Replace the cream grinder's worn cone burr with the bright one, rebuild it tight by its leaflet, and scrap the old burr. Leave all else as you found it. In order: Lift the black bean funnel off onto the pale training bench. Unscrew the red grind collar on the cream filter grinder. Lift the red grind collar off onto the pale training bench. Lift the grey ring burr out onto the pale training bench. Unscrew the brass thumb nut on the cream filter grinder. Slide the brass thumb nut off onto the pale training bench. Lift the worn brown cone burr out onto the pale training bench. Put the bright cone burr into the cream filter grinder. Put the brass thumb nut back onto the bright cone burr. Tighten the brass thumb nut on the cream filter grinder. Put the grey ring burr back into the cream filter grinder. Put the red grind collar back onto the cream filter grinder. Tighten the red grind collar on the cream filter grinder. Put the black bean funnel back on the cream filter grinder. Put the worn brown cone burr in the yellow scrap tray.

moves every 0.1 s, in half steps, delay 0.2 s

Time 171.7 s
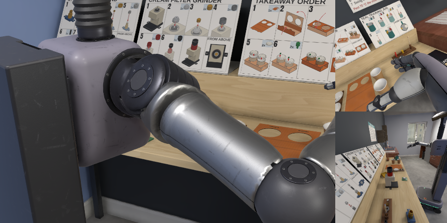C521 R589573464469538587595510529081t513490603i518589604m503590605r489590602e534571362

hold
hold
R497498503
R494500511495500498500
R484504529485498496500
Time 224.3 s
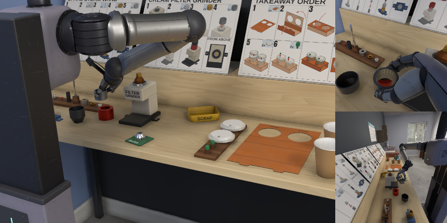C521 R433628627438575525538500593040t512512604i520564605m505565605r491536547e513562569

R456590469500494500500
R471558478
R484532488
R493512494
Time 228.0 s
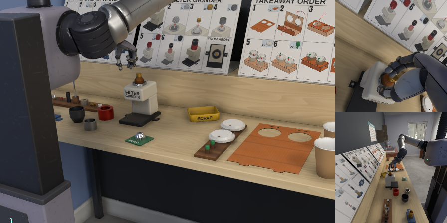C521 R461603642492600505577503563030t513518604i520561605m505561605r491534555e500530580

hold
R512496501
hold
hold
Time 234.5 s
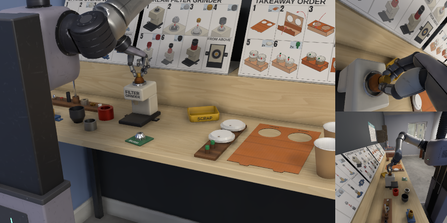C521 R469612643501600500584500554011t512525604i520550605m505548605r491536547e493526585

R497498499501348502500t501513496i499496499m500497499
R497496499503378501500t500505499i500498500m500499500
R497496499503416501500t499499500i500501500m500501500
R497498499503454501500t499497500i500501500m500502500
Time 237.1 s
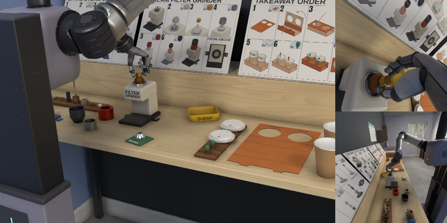C521 R469612643499600500591501540028t513519605i520559605m505560605r492534555e493526585

R495498498499656498500
R495498498499656498500
R495498498500656500500
R497498497500654500500
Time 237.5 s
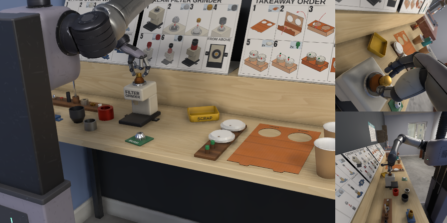C521 R469612643500600500591500459028t513519605i520559605m505560605r492534555e484533595

R497498499500654500500
R499498498498654501500
R497498499498656501500
R499498498498656501500
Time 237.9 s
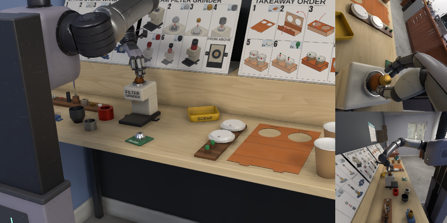C521 R469612643500600501521501402028t513519605i520559605m505560605r492534555e482543599

R499498498498656501500
R500498500500656500500
R499498498498656501500e595496423
R499498498498656501500e602502409
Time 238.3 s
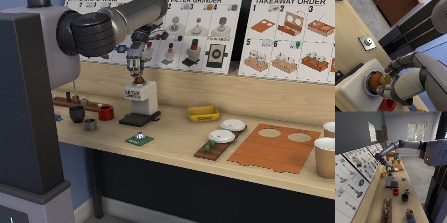C521 R469612643500600501450501413028t513519605i520559605m505560605r492534555e487546596

R499498498498658501500
R497496499501654502500t500505500i500496500m500496500e587484391
R497494499503642501500i500495500m500495500
R495494498503622501500t500505500i500495500
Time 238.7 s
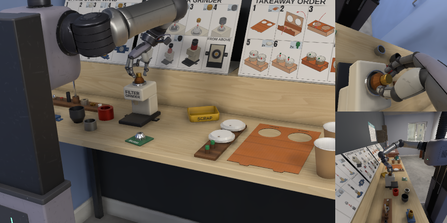C521 R469612643501600499402501479028t513519605i520559605m505560605r492534555e502546584

R495494498503584503500t500505500i500495500m500495500
R495496498502548504500i500495500m500495500
R496498500501520502500t500504500i500494500m500495500
Rt500501500i500499500m500499500
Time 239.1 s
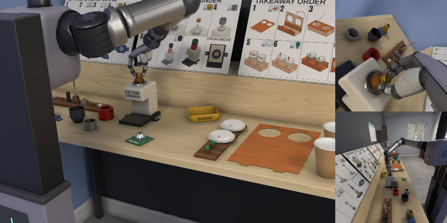C521 R469612642501600500408501539016t513525605i520553606m505554605r492534555e510541571

Rt501507498i499497499m500497499
Rt501514495i498495497m500495497r500500497
R497498499500498500500t502518494i498492497m499492496
R498498501500488500500t501516494
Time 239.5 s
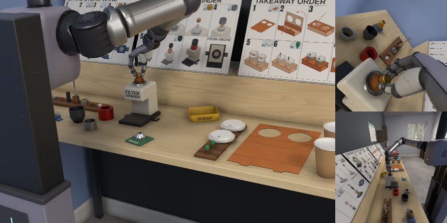C521 R469612642500600500410500544013t513526605i520551606m505552606r492534555e511539570

R498496501500472500500i499491498r500500498
R498496501500434500500t501516494i499491497m500492497r500500498
R496496502500396500500r500500498
R496496502500366500500
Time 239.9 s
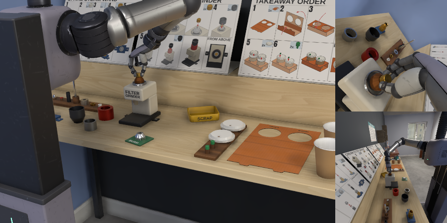C521 R469612642500600500407500537011t513528604i520551606m504552605r492534552e511540570

R496496500500352500500t501515495r500500498
R496496500500346500500
R497496499500344500500
R497496499498344501500r500501498
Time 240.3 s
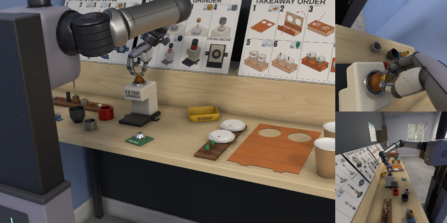C521 R469612643501600500408501460011t513528604i520551605m505552605r492534549e501548585

R497496499498344501500
R497496499497344499500
R497496499499344498500e430466540
R497496499499344498500t500516494r500501499e441442524
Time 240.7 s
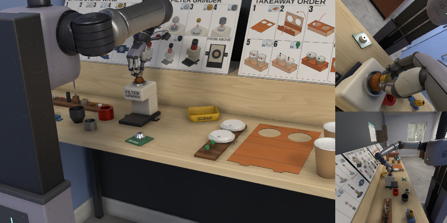C521 R469612643499600501458500409011t513528604i520550605m505551605r492535548e491550594

R499496498499344498500
R499496498499344498500
R499496498499344498500
R499496498499344498500
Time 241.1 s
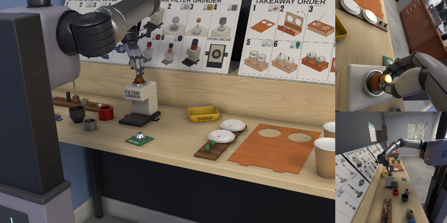C521 R469612643500600500548501412011t513527604i520550605m505551605r492536547e481541599

R499498498499344498500
R499496498500344500500
R499496498500344500500
R499496498498344501500
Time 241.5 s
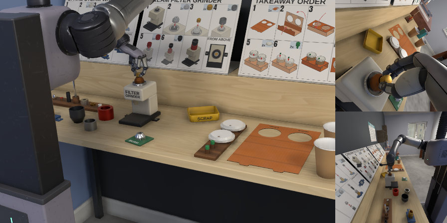C521 R469612643500600500597500477011t513527604i520550605m505551605r492536546e484532594

R499496498500344500500
R499496498500344500500
R499498498500344500500i499494498m500494497
R499498498500346500500
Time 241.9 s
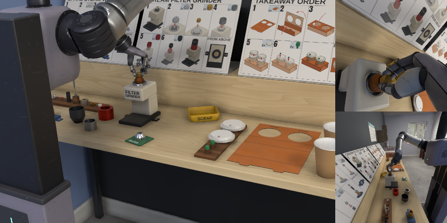C521 R469612643500600500582500557011t513526604i520549605m505550605r492536546e493525584

R499498498500352500500t500513496i499495499m500495498
R499496498502382499500t500504499i499498499m500498499
R500496500503420501500t500499500i500500499m500501500
R500498500503458501500t500497500i500501499m500502500
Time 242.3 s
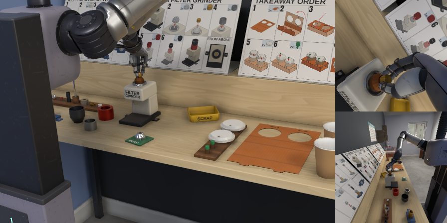C521 R469611642500600499518501598012t513527604i520550605m505551605r492536546e503523572

Rt499496500i500502500m500503500
Rt499496500i500504500m500504500
Rt499495500i500508500m500506500r500499504
Ri500506500
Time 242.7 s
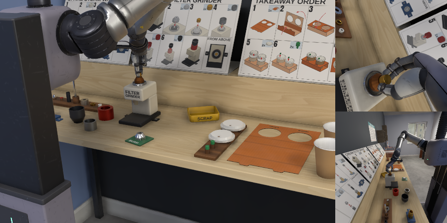C521 R469611642500600500500500600017t513523604i520553605m505554605r492536546e504523570

Rr500499504
R498498501500506500500t500499500r500499505
R497500499500532500500
R497500499500566500500m500501500r500499504
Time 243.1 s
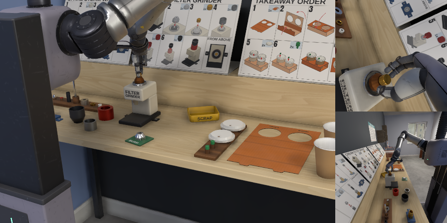C521 R469611642500600500500500600027t512519604i520559605m505559605r492534552e504523569

R497500499500602500500e472514550
R496498502500628500500r500500501
R496498502500644500500
R496496502501652497500
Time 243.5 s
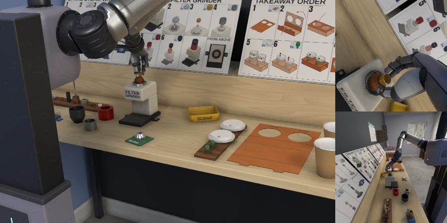C521 R469612642499600499543501590028t512519604i520559605m505560605r492534555e501524575

R497498499501656497500
R497498497499656498500
R496498495499656498500
R494498496499656498500
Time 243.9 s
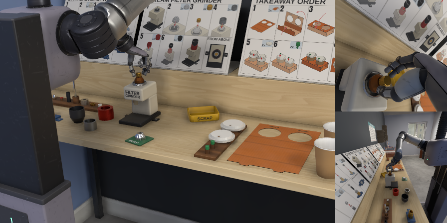C521 R470611643499600500595501531028t512519604i520559605m505560605r492534555e490527588

R495498498499656498500
R495498498497656499500
R495500498498656501500
R495500498500656500500
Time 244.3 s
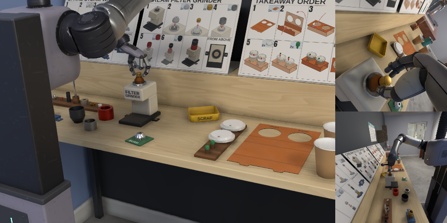C521 R469611643500600500586500449028t512519604i520559605m505560605r492534555e482534596

R497498499500654500500
R497498499499654498500
R499498498498654501500
R499498498498656501500
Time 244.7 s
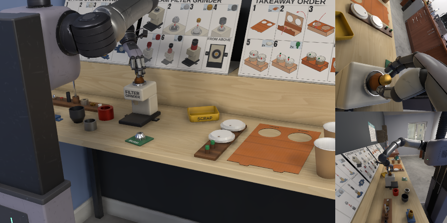C521 R469611643500600501521501402028t512519604i520559605m505560605r492534555e481543599

R499498498500656500500
R499498498500656500500e588506441
R499498498498656501500
R499498498498658501500e602500409
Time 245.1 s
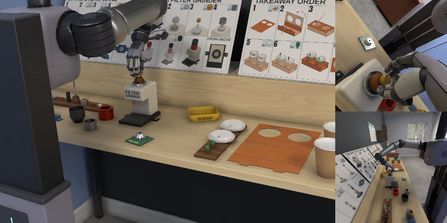C521 R469612643500600501450501413028t512519604i520559605m505560605r492534555e487545596

R499496498499658503500e600496394
R497496499501654502500t500504500i500497500m500496500
R497494499503642501500t500505500i500496500
R495494498503622501500m500496500
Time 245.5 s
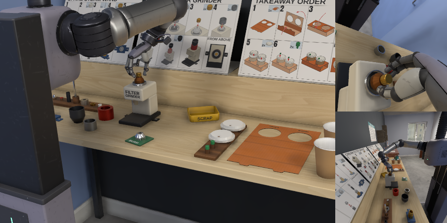C521 R469612643501600499402501479028t512519604i520559605m505560605r492534555e502545584

R495494498503584503500t500504500i500496500m500495500
R495496498502548504500t500504500i500496500
Ri500496500m500495500
Rt500504500i500496500m500495500
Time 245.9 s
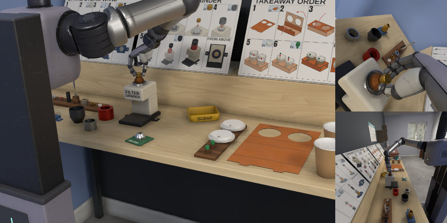C521 R469611642501600500408501539017t512524604i520554605m505554605r492534555e510540571

Rt500502500i499500500m500499500
Rt501509497i499497499m500497498r500500499
R497500499500498500500t502515495i498494498m500495497r500500497
R498498501500488500500t502517494i499492497m500493496
R496496502499472498500i499491497m500492496
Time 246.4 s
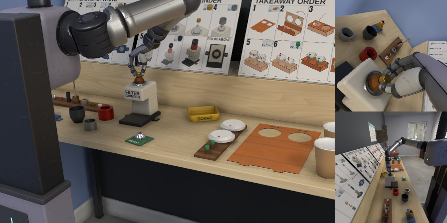C521 R469611642500600500410500544012t513527604i520552605m505552605r492534555e511539569

R496496502499434498500m500492497r500500498
R496496500501396497500i498492498r500500498
R497496499500366500500r500500498
R497496499501352502500
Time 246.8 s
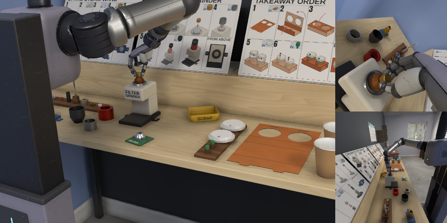C521 R469611643501600500402501518011t513528604i520551605m505551605r492534551e509543574

R497496499499346503500t500516495r500500498
R497496497498344501500
R497496497500344500500
R497496497500344500500t500515494r500501498
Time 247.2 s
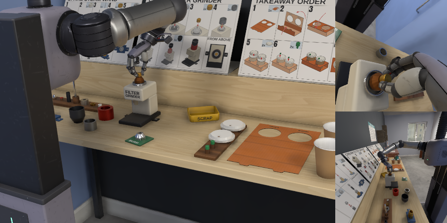C521 R469611643500600500418500442011t513528604i520552605m505551605r492534549e498548589

R497496497500344500500
R497496499499344498500e431466537
R497496499499344498500e439442525
R499496498498344496500r500501499
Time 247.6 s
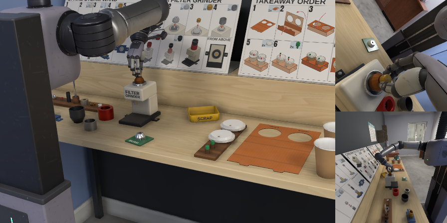C521 R469611643499600501488501401011t513527604i520551605m505551605r492535547e486548597

R499498498499344498500
R499498498499344498500
R499498498499344498500
R499498498499344498500
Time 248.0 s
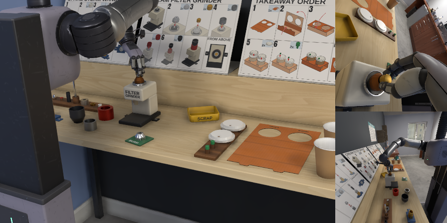C521 R469611643500600500557500418011t513528604i520551605m505551605r492536547e481541599

R499496498500344500500
R500496500498344501500
R500496500498344501500
R499498498499344498500
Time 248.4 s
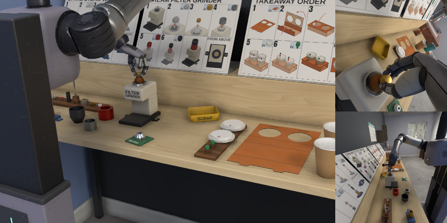C521 R469611643500600501599500487011t512527604i520550605m505551605r492536546e484532594

R499498498500344500500
R499498498500344500500i499495498m500494498
R499498498500344500500
R499498498500350500500t501513496i500496498m500496498
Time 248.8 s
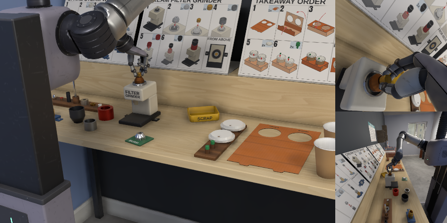C521 R469611643500600500569500572011t512527604i519550605m505550605r492536546e496524581

R499498498500382500500t500504499i500498500m500498499
R500498500503422501500t500499500i499500500m500500499e522496462
R498496501503458501500t499497500i499501500m500502500
R498498501t499496500i499502500m500503500
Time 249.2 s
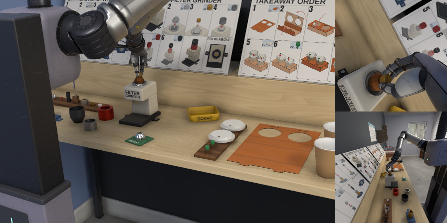C521 R469611642500600500508500600013t513526604i520552605m505551605r492536546e503523570

R498498501500494500500t499496500i500504500m500504500
Rt500494500i500507500m500507500r500499504
Rt500496500r500498506
Rr500498507
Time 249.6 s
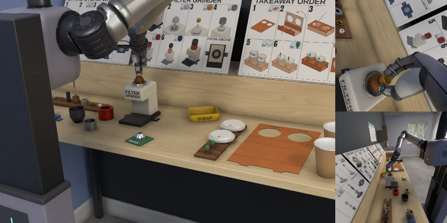C521 R469611642500600500499500600020t512522604i519555605m505555605r492536547e504523569

R500498500500506500500
R499498498500532500500r500500503
R497500499500566500500e493512525
R496500500500602500500
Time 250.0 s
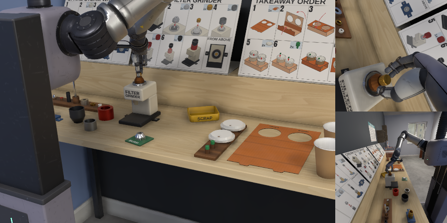C521 R469611643500600500501500600028t512519604i519560605m505560605r492533554e504522569

R496500502500630500500r500500501
R496498502500644500500
R498498501501652497500
R497498499501654497500
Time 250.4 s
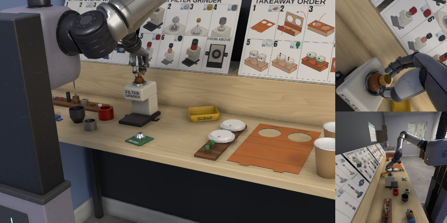C521 R469611643499600499560501580028t512519604i519560605m505560605r492534555e498524578

R497498497501656497500
R495498498499656498500
R494498496499656498500
R494498496497656499500
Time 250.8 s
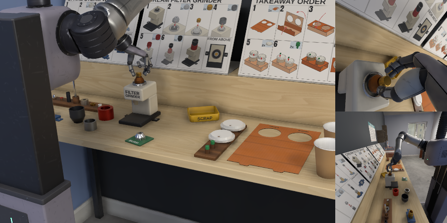C521 R470611643499600501599500510028t512519604i519560605m505560605r492534555e487528590

R495498498497656499500
R495498498500656500500
R496500500500656500500
R497500499500656500500
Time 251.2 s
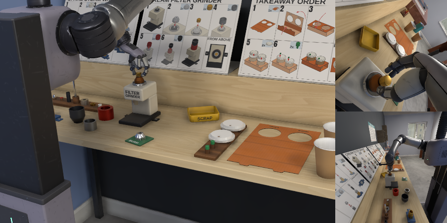C521 R469611643500600500580500441028t512519604i519560605m505560605r492534555e482534596

R499498498498654501500
R499498498498654501500
R499498498498654501500
R499498498499656498500
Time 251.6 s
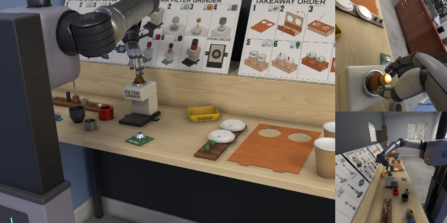C521 R469611643500600501500501400028t512519604i519560605m505560605r492534555e482544599

R499498498499656498500e588510441
R499498498498658501500
R499498498499658503500e605506407
R499496498501658502500
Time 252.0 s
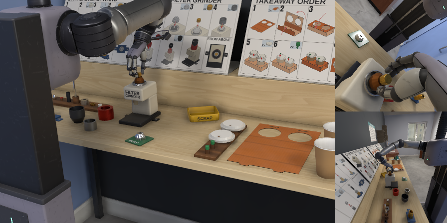C521 R469611643501600500434501425028t512519604i519560605m505560605r492534555e490545594

R497494499501654502500t501504500i501496500m500496500
R497494497501642502500t501505500i501495500m500495500
R495494498501622502500i500495500
R495496498503584503500t500504500i500495500m500495500
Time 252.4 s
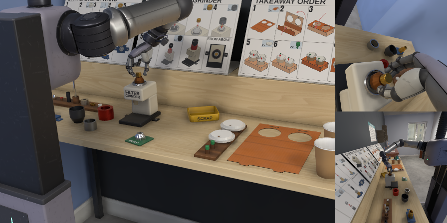C521 R469611643501600499400501508023t513521604i520557605m505557605r492534555e508543576

Rt500503500i500495500m500495500
R496498500501520502500t500503500i500495500m500495500
Rt500504500i500498500m500497500
Rt500503499i499498499m500499499
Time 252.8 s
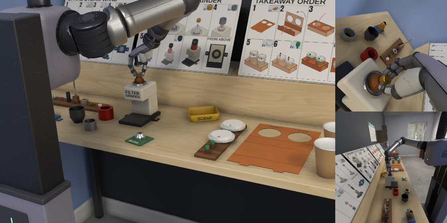C521 R469611642500600500410500543014t513525604i520552606m505552605r492534555e511539570

Rt501510497i499495498m500496498r500500498
R497500499500498500500t501516495i498492497m500493497
R497498499502488499500t502516494i499491497m499492496r500500497
R497496499502472499500
R497496499499434498500t502516495i499491497m499492497r500500498
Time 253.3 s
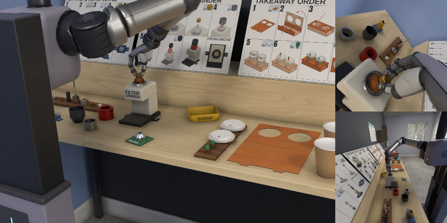C521 R469611642500600500410500544012t513526604i520551605m505551605r492534554e511539570

R498496501499396498500t501515495r500500498
R498496501500366500500r500500498
R496496500501352502500
R496496500499348503500i497490497r500500498
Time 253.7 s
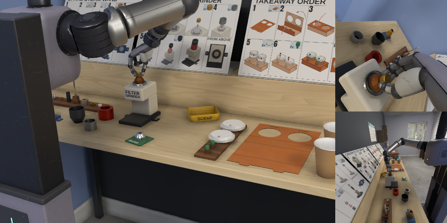C521 R469611642501600500402501518010t514528604i521551605m504551605r492534552e509542574

R497496499498346501500
R497496499498346501500
R497496499499344498500r500501498
R497496499499344498500
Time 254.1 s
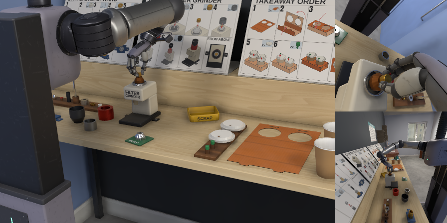C521 R469611643500600500424500435010t514528604i520551606m504550605r492534549e494549592

R497496499499344498500e431468537
R497496499499344498500e440442522
R497496499499344498500t499515495r500501499
R499496498499344498500
